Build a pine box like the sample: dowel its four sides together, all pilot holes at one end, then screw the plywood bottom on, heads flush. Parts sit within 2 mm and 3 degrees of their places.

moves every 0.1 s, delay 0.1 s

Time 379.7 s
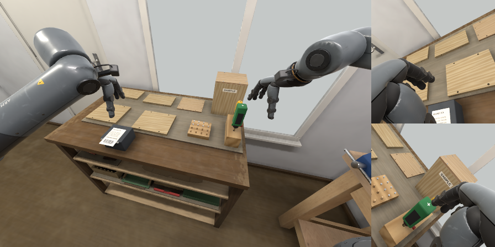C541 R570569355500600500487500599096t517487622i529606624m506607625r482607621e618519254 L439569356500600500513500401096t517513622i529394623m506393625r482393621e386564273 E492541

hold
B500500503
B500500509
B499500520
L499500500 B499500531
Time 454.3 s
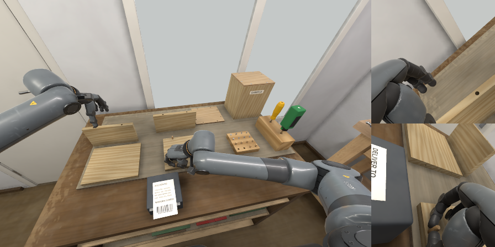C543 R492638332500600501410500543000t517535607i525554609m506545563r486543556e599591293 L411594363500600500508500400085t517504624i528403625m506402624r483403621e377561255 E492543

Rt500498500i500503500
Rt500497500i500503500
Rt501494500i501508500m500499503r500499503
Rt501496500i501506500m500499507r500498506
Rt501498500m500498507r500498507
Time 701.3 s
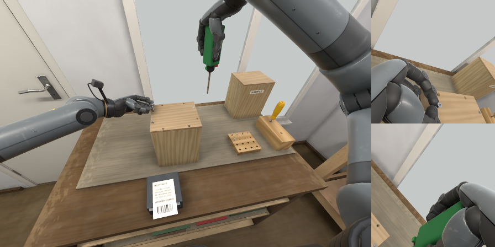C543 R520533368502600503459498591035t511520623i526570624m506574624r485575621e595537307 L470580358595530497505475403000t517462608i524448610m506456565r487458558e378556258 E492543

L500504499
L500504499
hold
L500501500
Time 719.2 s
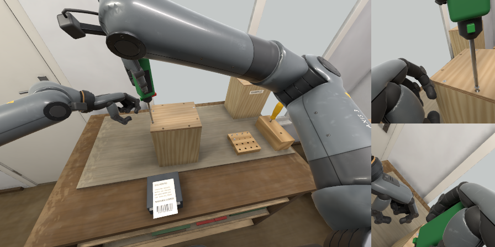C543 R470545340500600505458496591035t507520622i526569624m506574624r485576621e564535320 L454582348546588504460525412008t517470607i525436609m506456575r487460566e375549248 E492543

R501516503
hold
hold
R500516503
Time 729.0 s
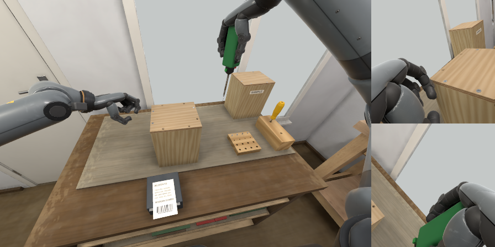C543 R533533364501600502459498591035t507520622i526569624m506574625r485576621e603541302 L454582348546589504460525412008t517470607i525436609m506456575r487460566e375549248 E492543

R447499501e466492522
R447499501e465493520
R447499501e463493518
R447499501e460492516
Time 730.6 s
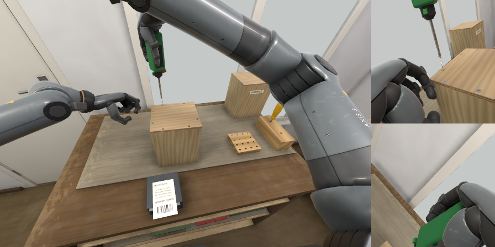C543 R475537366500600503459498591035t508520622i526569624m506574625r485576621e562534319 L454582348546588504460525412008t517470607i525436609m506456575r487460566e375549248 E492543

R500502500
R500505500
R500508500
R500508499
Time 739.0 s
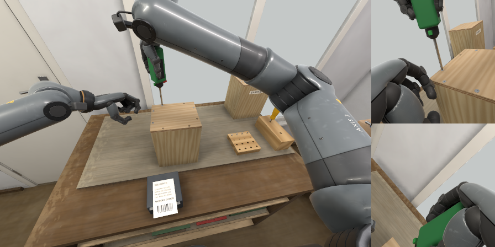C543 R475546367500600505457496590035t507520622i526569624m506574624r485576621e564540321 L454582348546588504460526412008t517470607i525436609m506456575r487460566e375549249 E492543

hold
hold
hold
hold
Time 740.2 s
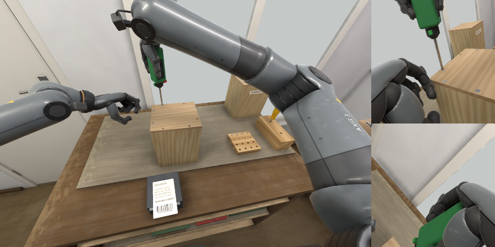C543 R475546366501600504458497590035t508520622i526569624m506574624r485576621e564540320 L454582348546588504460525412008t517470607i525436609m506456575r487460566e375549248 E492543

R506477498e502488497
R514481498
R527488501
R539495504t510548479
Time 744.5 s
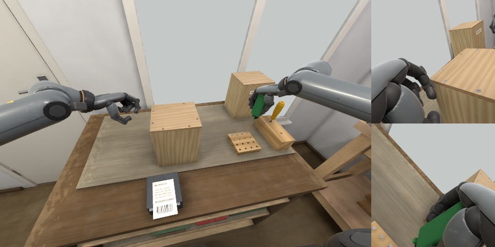C543 R582592375501600503458498591035t507520622i526569624m506574624r485576621e624544268 L454582348546588504460525412008t517470607i525436609m506456575r487460566e375549248 E492543

R499503500499500501500
R499504500499500501500
R500503500
R500504499
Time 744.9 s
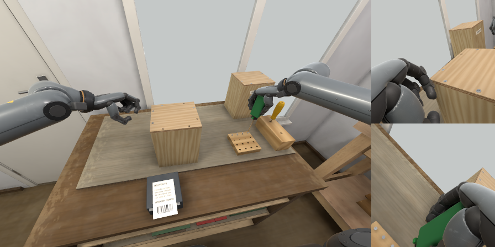C543 R582594375499600502458498591035t507520622i526569624m506574624r485576621e624545269 L454582348546588504460525412008t517470607i525436609m506456575r487460566e375549248 E492543

R500505499
R500505499
R500505500
R500506499
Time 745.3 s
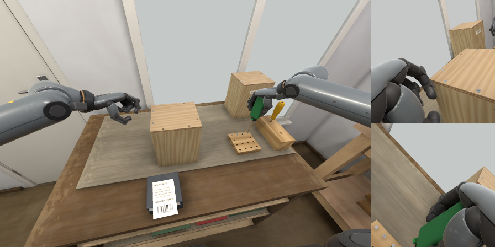C543 R582595376499600502458498591035t507520622i526569624m506574624r485576621e624546269 L454582348546588504460525412008t517470607i525436609m506456575r487460566e375549248 E492543

R500507499
hold
R500505500t509547481
R500497500
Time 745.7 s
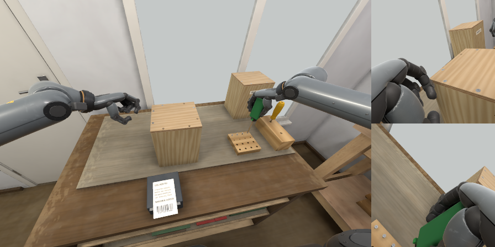C543 R582596376500600503458497591035t507520622i526569624m506574624r485576621e625546269 L454582348546588504460525412008t517470607i525436609m506456575r487460566e375549248 E492543

R500488500
R500476500
R499467499
R498458499
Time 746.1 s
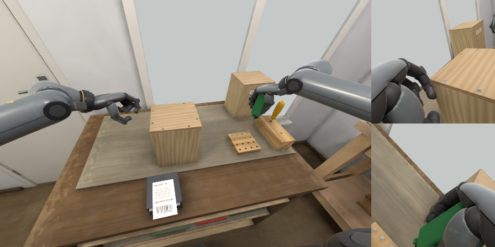C543 R582590375499600502458498591035t506520622i526569624m506574624r485576621e624544268 L454582348546588504460525412008t517470607i525436609m506456575r487460566e375549247 E492543

R498451499
R495447499
R491447499
R488447499
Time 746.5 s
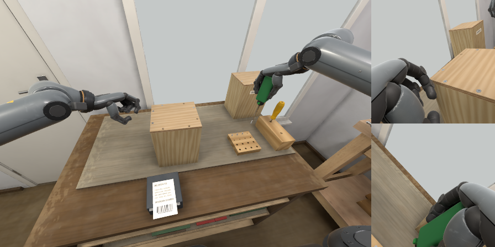C543 R580570375499600502459498591035t506520622i526569624m506574624r485576621e623542270 L454582348546588504460525412008t517470607i525436609m506456575r487460566e375549248 E492543

R487447499
R487448499
R487449499
R483454498
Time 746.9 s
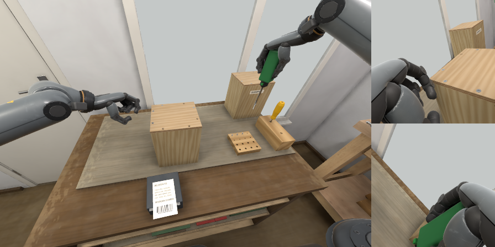C543 R575547375499600502459498591035t506520622i526569624m506574624r485576621e620543279 L454582348546588504460525412008t517470607i525436609m506456575r487460566e375549248 E492543

R478462498
R469473498
R462483498
R454491497e484496520
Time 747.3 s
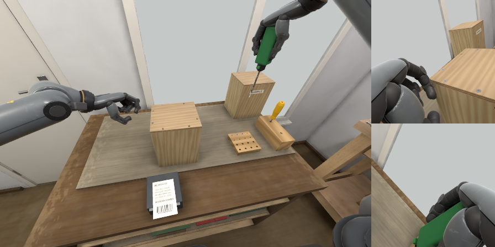C543 R564533374499600501459498591035t506520622i525569624m506574624r485576621e613541290 L454582348546589504460525412008t517470607i525436609m506456575r487460566e375549248 E492543

R450497496e483497520
R447499496t511547480e482500520
R447499496e479499521
R448499496e476496521
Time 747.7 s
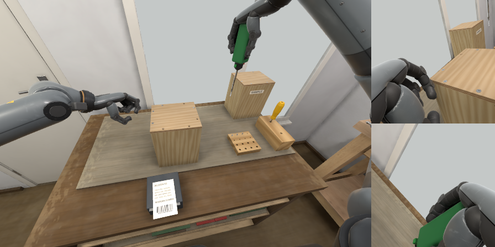C543 R543532373499600502459498591035t506520622i526569624m506574624r485576621e606540299 L454582348546588504460525412008t517470607i525436609m506456575r487460566e375549248 E492543

R448499496
R447499496
R448499496
R448499496
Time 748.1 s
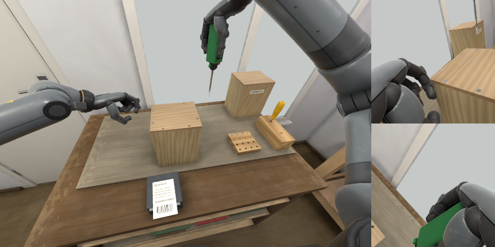C543 R520532371499600501459498591035t506520622i525569624m506574624r485576621e594538308 L454582348546589504460525412008t517470607i525436609m506456575r487460566e375549248 E492543

R450499496
R458501497
R468503497
R483507498
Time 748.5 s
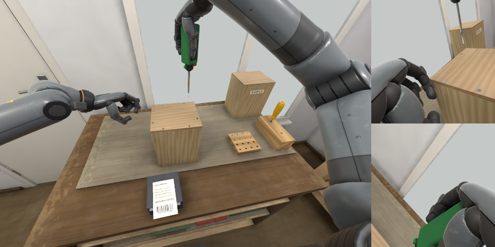C543 R500533370499600501459498591035t506520622i526569624m506574624r485576621e581536315 L454582348546588504460525412008t517470607i525436609m506456575r487460566e376549248 E492543

R495510499
R501507499
hold
hold
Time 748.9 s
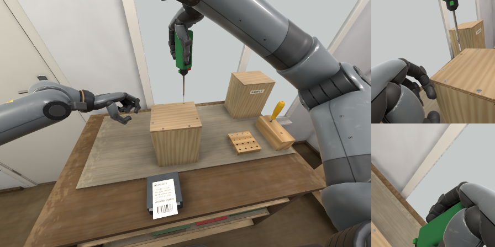C543 R497536370499600502459498591035t506520622i525569624m506574624r485576621e578538316 L454582348546588504460525412008t517470607i525436609m506456575r487460566e375549248 E492543

hold
R499503499
R500507499
R500509500
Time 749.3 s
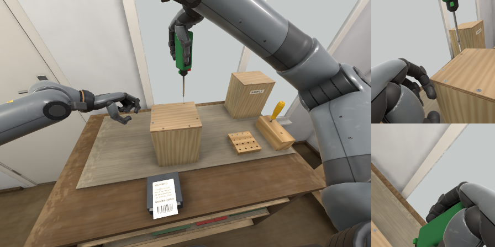C543 R497537370499600502459498591035t506520622i525569624m506574624r485576621e579538316 L454582348547588504460525412008t517470607i525436609m506456575r487460566e375549248 E492543

R500508500
R500507499
R500509499t512547480m500485496
R500510501499500499500
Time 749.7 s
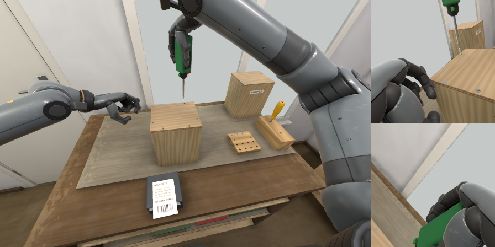C543 R497539370498600503458497591035t506520622i525568624m506574624r485576621e580540316 L454582348546588504460525412008t517470607i525436609m506456575r487460566e375549248 E492543

hold
hold
hold
hold
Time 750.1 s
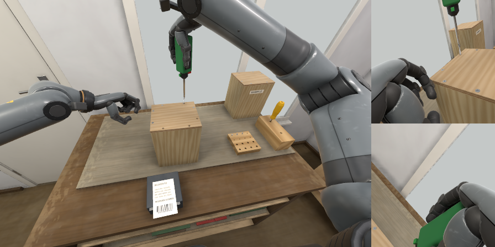C543 R497539370500600503458497591035t506520622i525568624m506574624r485576621e580540316 L454582348546588504460525412008t517470607i525436609m506456575r487460566e375549248 E492543

hold
hold
R500502499
hold
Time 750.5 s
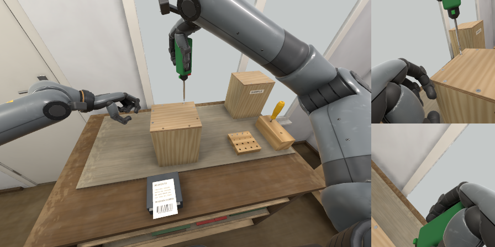C543 R497541370500600502458498591035t506520622i525569624m506574624r485576621e580540316 L454582348546588504460525412008t517470607i525436609m506456575r487460566e375549248 E492543

hold
hold
hold
hold
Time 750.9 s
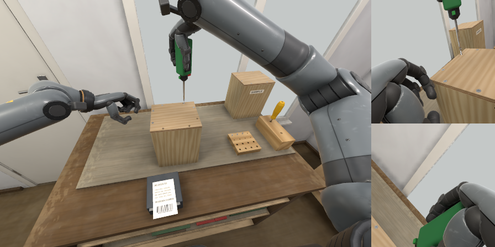C543 R497541370499600502458498591035t506520622i525569624m506574624r485576621e580541316 L454582348546588504460525412008t517470607i525436609m506456575r487460566e375549248 E492543

hold
hold
hold
hold
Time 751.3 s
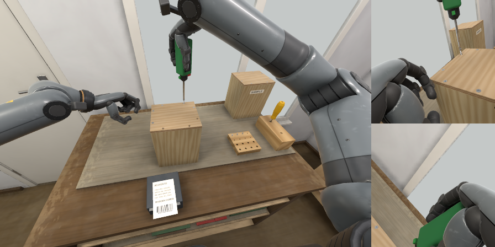C543 R497541370499600502458498591035t506520622i525569624m506574624r485576621e580541316 L454582348546588504460525412008t517470607i525436609m506456575r487460566e375549248 E492543

R500502500
R500504500
R500506500
R500508501
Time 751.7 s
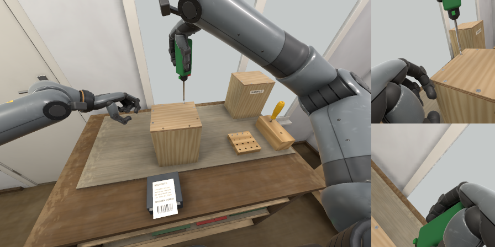C543 R497542370499600503458497591035t506520622i525569624m506574624r485576621e580541316 L454582348546588504460525412008t517470607i525436609m506456575r487460566e375549248 E492543

R500510501e504503499
R500511501e504503499
R500512502t513547480e504504499
R500514502
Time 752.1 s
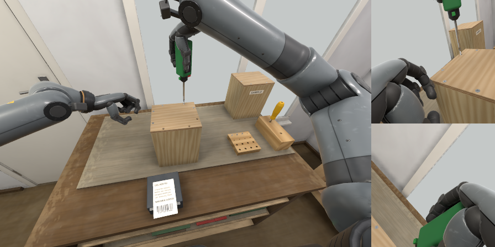C543 R497542370499600504458496591035t506520622i525568624m506574624r485576621e581541316 L454582348546588504460525412008t517470607i525436609m506456575r487460566e375549248 E492543

R500515502t515548480i498476491m500485495
R500515503
R500515503
R500515503
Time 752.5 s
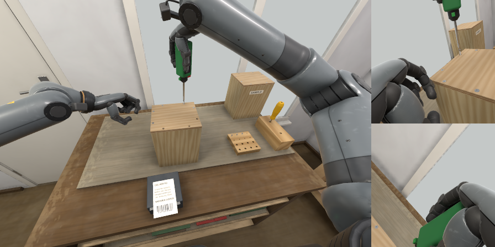C543 R497543370499600504458496591035t507520622i526569624m506574624r485576621e581542317 L454582348546588504460526412008t517470607i525436609m506456575r487460566e375549249 E492543

hold
hold
hold
hold
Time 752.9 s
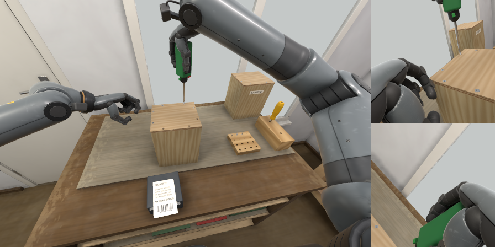C543 R497543370499600504458496591035t507520622i526569624m506574624r485576621e581542316 L454582348546588504460525412008t517470607i525436609m506456575r487460566e375549249 E492543

hold
hold
hold
hold
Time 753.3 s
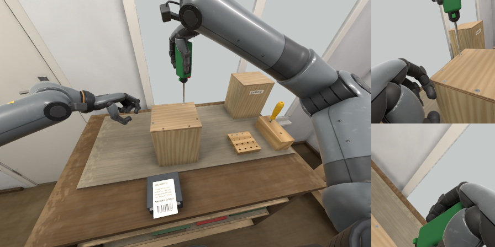C543 R497543370499600504458496591035t507520622i526569624m506574624r485576621e581542316 L454582348546588504460525412008t517470607i525436609m506456575r487460566e375549249 E492543

hold
hold
hold
hold
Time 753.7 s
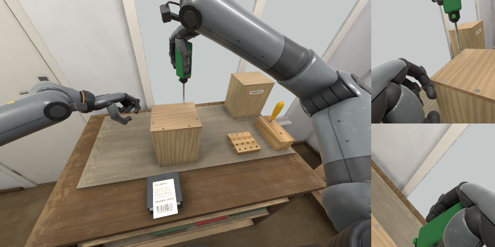C543 R497544370499600504458496591035t507520622i525569624m506574624r485576621e581542316 L454582348546588504460525412008t517470607i525436609m506456575r487460566e375549248 E492543

R500513502
R500515502
R500515502
R500515503
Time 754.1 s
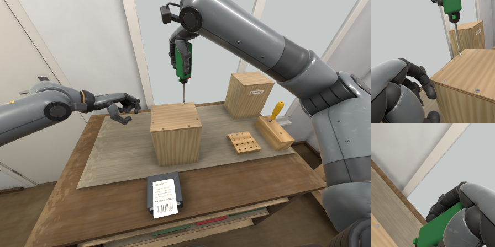C543 R497544370499600504458496591035t507520622i525568624m506574624r485576621e582542316 L454582348546588504460526412008t517470607i525436609m506456575r487460566e375549249 E492543

hold
R500515503
R500515503
hold
